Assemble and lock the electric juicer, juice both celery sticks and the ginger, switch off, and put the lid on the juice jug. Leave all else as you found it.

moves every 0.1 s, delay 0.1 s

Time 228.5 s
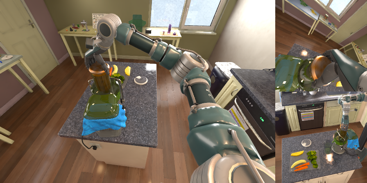C545 R450579366502600497407503536084t515493624i522593625m504591625r487592621l472599605e544556334 E472545

hold
hold
hold
R499501499
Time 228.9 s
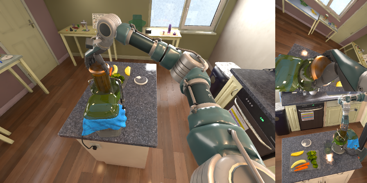C545 R450579366502600497407503536084t515493624i522593625m504591625r487592621l472599605e544556334 E472545

hold
R499502499
R499503499
R499504499
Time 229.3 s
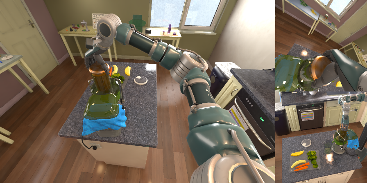C545 R449579366502600497407503536084t515493624i522593625m504591625r487592621l472599605e544556334 E472545

hold
R499505499
R500506499
hold
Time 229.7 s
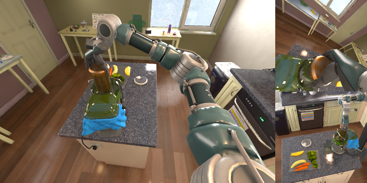C545 R449579366502600497407503536084t515493624i522593625m504591624r487592621l472599605e544556334 E472545

R499507499
hold
hold
hold
